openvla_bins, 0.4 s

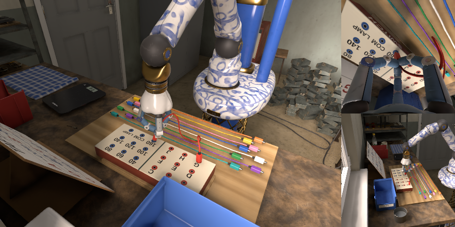R -44 56 667, -3 82 57, 96 19 -22, 1, tips 0 -6 131, 9 3 133, -8 4 133. Base. Camera 521, 3 -82 -58

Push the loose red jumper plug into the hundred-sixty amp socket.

122 128 131 128 128 128 0 128 128 128 128 128 128 128 128 128 128 128 128
